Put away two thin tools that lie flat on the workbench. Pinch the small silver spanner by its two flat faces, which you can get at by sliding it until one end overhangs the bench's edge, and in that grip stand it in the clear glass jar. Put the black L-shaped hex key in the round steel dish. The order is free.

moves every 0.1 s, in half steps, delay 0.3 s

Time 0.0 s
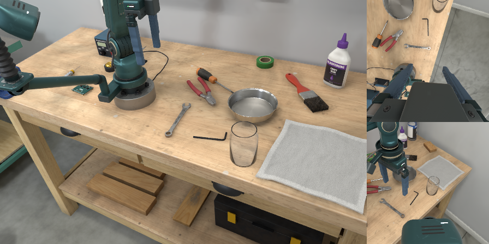C539 R471596429500600500463500407080

hold
R505504497
R511512493500498500500
R525528487
R540546479500494500500
R559568473500492500500
R574588467500492500479
R583604466500492500500
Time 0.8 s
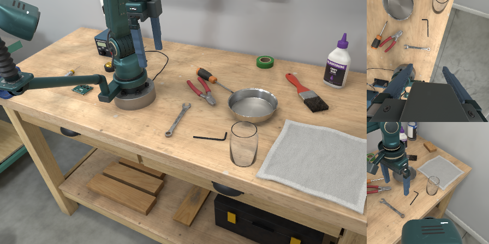C539 R474599428500600500464500407080

R584614466500492500460
R584622473499492497500
R583626478499492497460
R576628485499494497500
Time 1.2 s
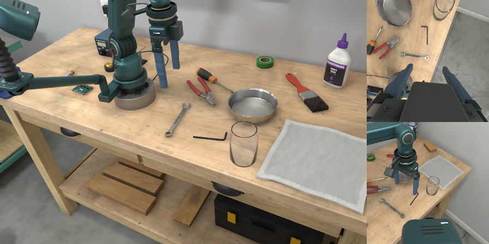C539 R485612423499600501468500405080

R568630490499496497473
R552624496
R536610499499498497500
R519584500
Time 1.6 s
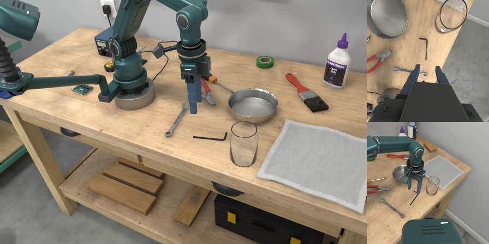C539 R499634419499600501473500404040

R508558501
R502534501
R500516500500500500500
hold
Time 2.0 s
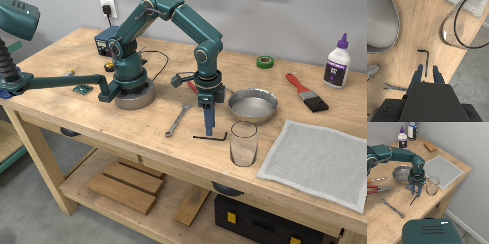C539 R506654418500600500474500403026

hold
hold
R500502500
R499506502
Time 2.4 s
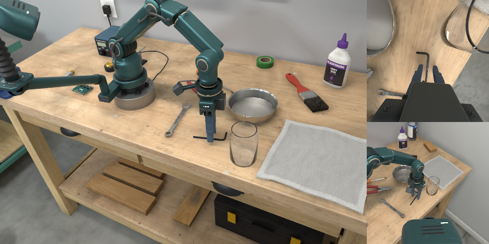C539 R507658418500600500474500403026

R497512503
R497514503
R497514501
R498514499
R498514499
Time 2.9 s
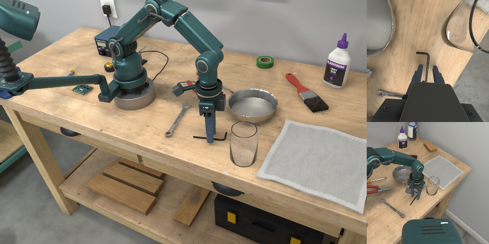C539 R506660419500600500474500403026

R500514500
R500500500
hold
hold
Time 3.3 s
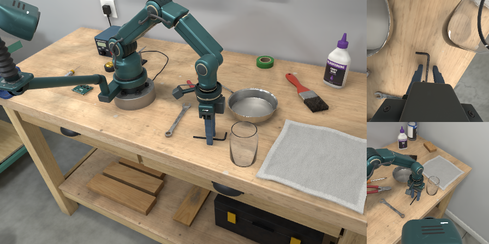C539 R506662419500600500474500403026

hold
hold
hold
hold
R500500500500500500474
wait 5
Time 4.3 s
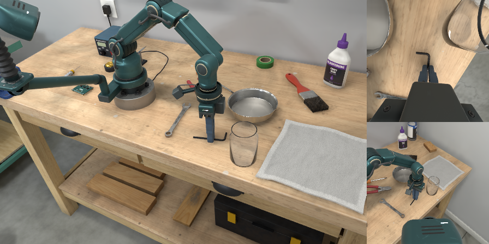C539 R506662419500600500474500403004

R500488500
R502476501500502500500
R510452503500508500500
R520436509500516500500
R539430517500530500500
R555438530500544500500
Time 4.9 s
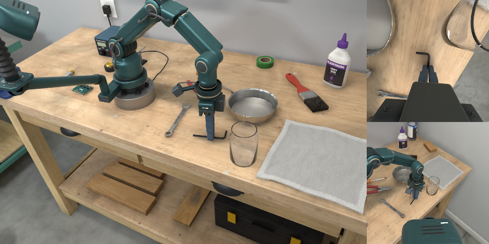C539 R506659419500600500473500404004

R576454550500554500500
R592470566500560500500
R598482576501564498500
R593492576501566498500
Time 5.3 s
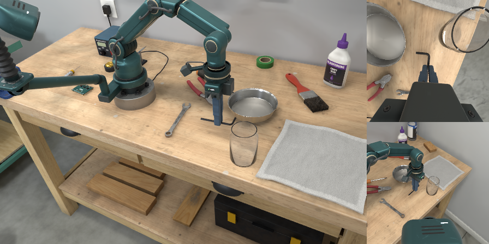C539 R514647422500600500455500411004

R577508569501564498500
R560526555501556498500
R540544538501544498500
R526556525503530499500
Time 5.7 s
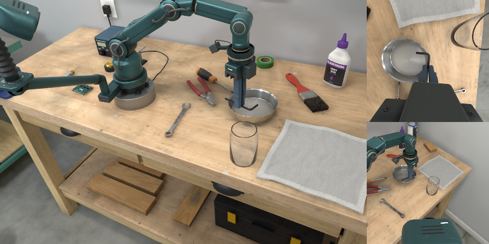C539 R532645437499600499422499438004

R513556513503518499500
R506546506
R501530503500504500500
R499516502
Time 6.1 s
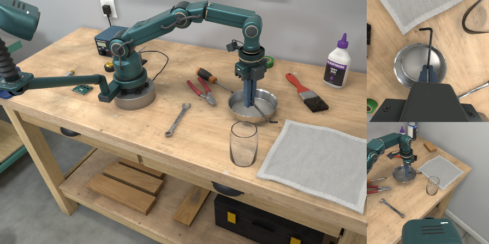C539 R537652442500600500410500455000

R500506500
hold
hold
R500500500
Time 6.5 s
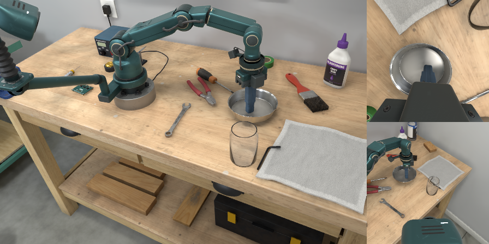C539 R537657442500600500409500458000

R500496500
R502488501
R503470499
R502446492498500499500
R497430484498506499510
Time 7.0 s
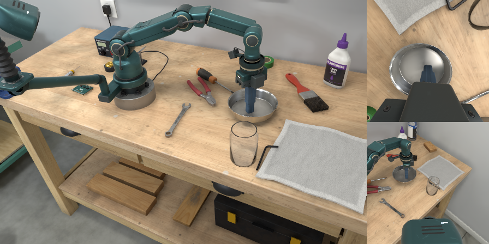C539 R537657442500600500409500458000

R480438470502520501508
R469462454504532499514
R474494431499536496500
R495514410489530490504
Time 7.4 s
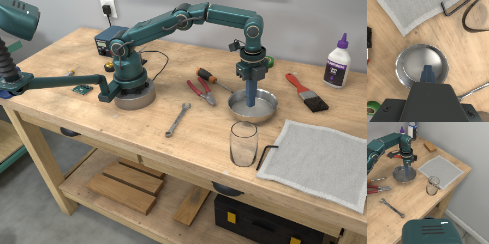C539 R538649441500600499409500459003

R522524387467510485500
R544522378451490482500
R555516383443476482500
R560512399444470484500
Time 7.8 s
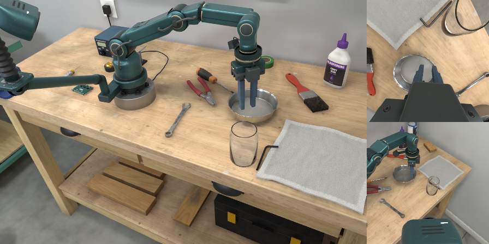C539 R534646430502600499403502477021

R556512424452468487500
R551516447463470492500
R540524469475476494500
R528528484482482496500
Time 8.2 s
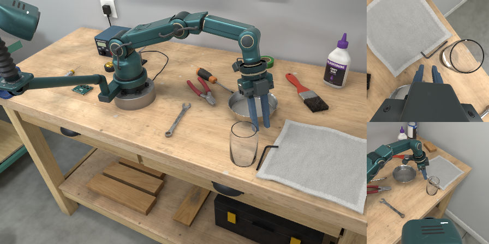C539 R542649410514594470406504467021

R514526494490490497500
R507518498
R503510499
hold
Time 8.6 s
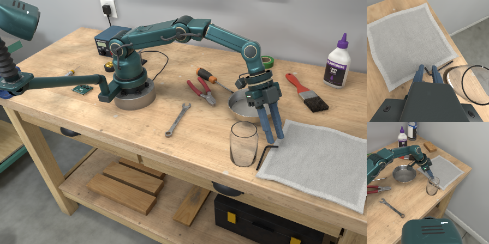C539 R549653403524587456412500453021

hold
hold
R499502502
R501506503
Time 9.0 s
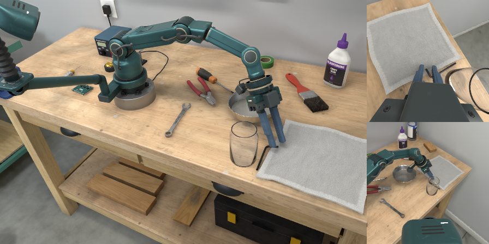C539 R550655402525586455413500451021

R501510503
R501512503
R501514503
R501514503
R501514503
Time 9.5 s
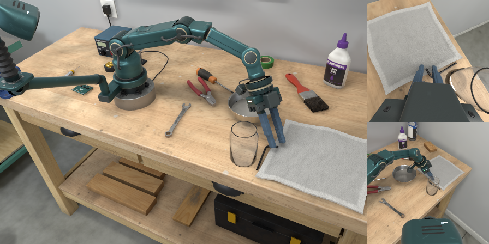C539 R550656403525586455413500451021

R499512502
R499512502
R500512500
R500510500500498500500
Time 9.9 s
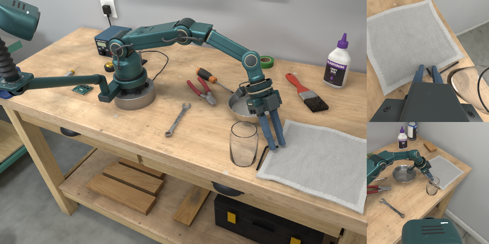C539 R550659403525586455413500451021

R500500500500500500500
hold
hold
hold
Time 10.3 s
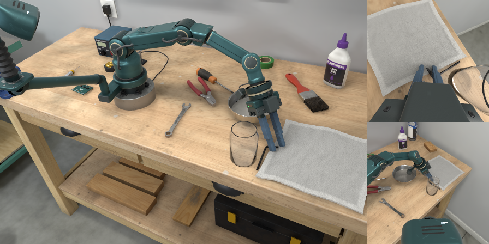C539 R550660403525586455413500451021

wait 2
R504500508504486501500
R508500515505470504500
R510502522506458506500
R511502525508454507500
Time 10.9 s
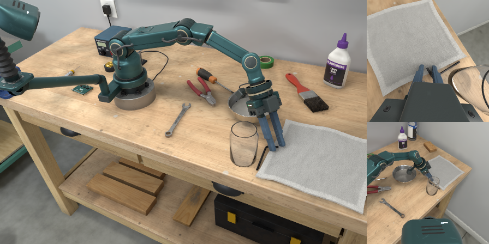C539 R550660403525586455413500451021

R511502525508452509500
R509502524506452508500
R508502521504456506500
R505502516504462506500
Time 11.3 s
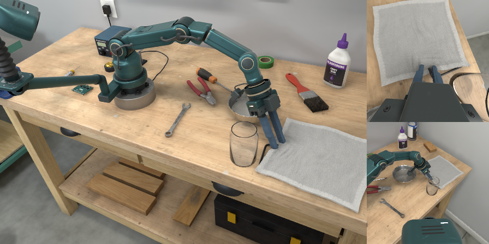C539 R552660407532588466427500431021

R505502512503472503500
R502502507501480503500
hold
hold
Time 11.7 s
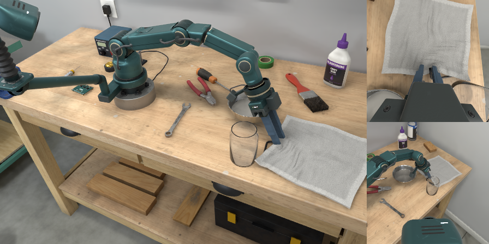C539 R553660410536590476445500416021

hold
hold
R500498500
R500496500
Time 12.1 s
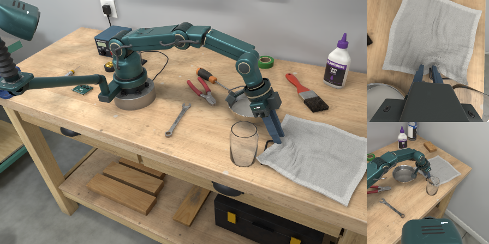C539 R553660411537591480453500412021

hold
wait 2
R500498500500492500495
R501498498500486500490
R501500498500486500491
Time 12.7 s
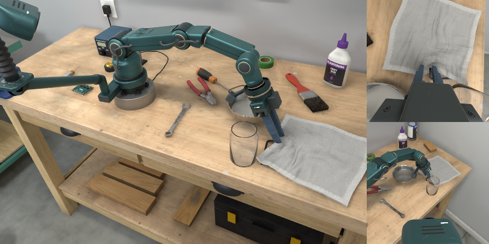C539 R553659411537591480453500412021

R501500498500492500494
R500500500
hold
hold
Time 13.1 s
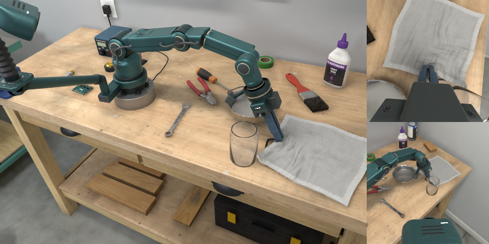C539 R554659411538591483459500409005

hold
R500500500500500500490
hold
hold
hold
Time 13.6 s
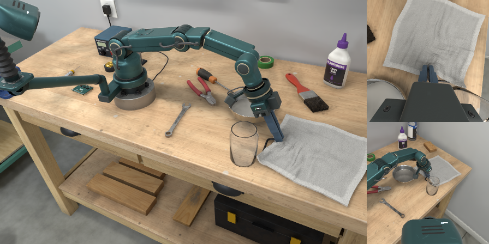C539 R553659411538591483460500409004

hold
R499496502
R499490504
R501484511
R503478516
R505480523
R505482525
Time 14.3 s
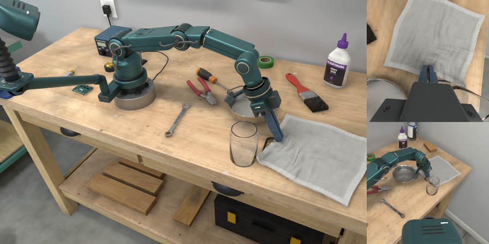C539 R553658411538591483459500409004

R503490518
hold
hold
hold
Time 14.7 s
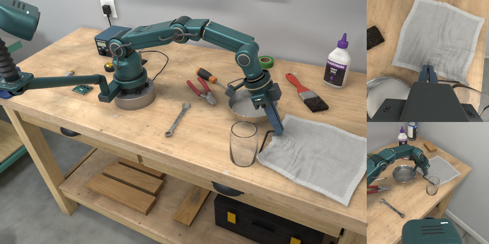C539 R554655415538591483459500409004

R500498500
R503492505
R503482509
R507466523
R507454538
R506448559501502503500
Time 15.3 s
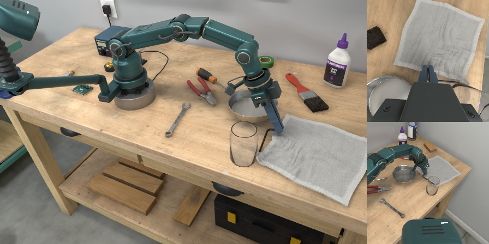C539 R554654416538591483460500409004

R503450575503506505500
R495464587505510510500
R486480594508514513500
R476494600511520518500
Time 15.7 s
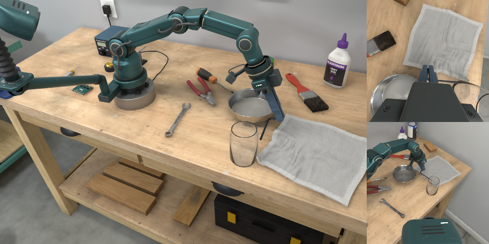C539 R555647422538591483459500409004

R473504598514524521500
R470524585514522521500
R473546569513518519500
R481560544
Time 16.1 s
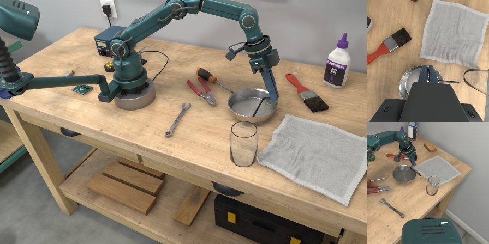C539 R554642438530594484452500412004

R491560522504506506500
R498550506
R500540500
R500528500
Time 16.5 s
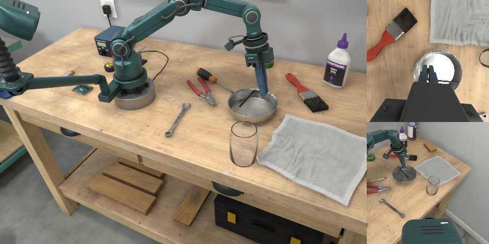C539 R549649451517598487442500419004

R500518500
R500508500
hold
hold
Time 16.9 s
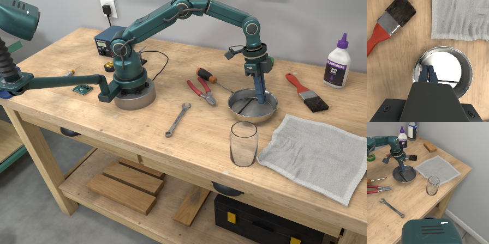C539 R549657452516598488441500419004

hold
R500500500500500500510
hold
hold
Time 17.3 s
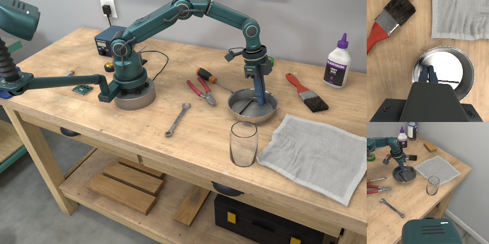C539 R549658452516598488441500419004

hold
R500496500
R500486500
R494468500502504501500
R484450499505512504500
R464444501510524507500
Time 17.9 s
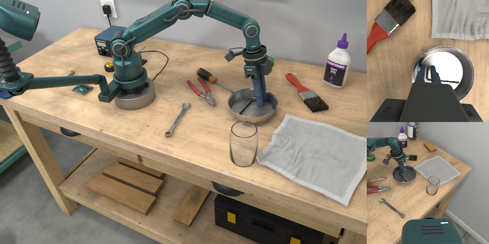C539 R549658452516598488441500419014

R442450502513536511500
R422466506518548514500
R407482508520556517500
R394492508519562519505
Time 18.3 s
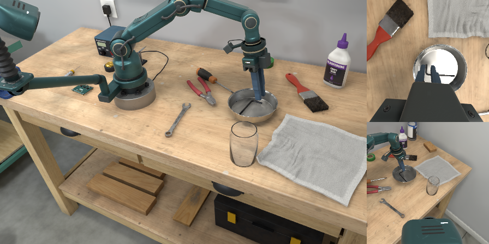C539 R545649452513599491434501425014

R385498505514566515500
R379500499507568511505
R378502492501566504500
R379504490496564501505
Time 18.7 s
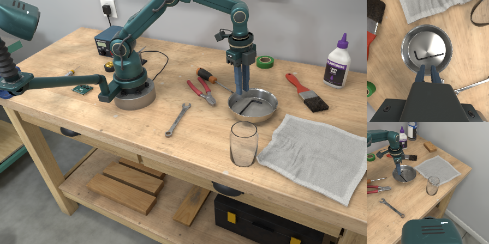C539 R531646453503600499415502448019

R381506491494566498500
R387510497496566499500
R401520502500562500500
R418534505501554503500
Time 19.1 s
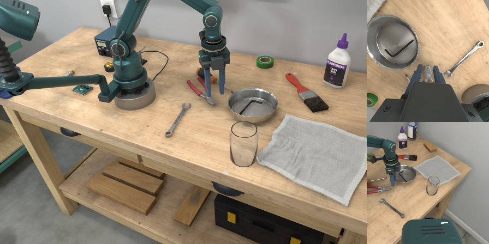C539 R510646452500600501401500486029

R437550507501542503500
R456554505501530503500
R475546505
R489530503500508500500
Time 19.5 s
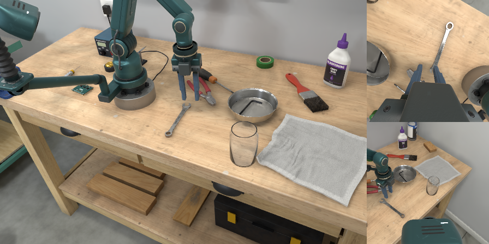C539 R490650452500600500404500527029

R496516501
hold
hold
hold
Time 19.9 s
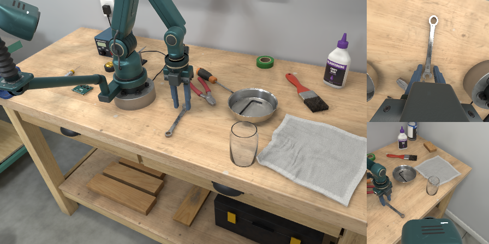C539 R486657453500600500407500537029

R501506498
R499514496500502500500
R499518496
R499518496
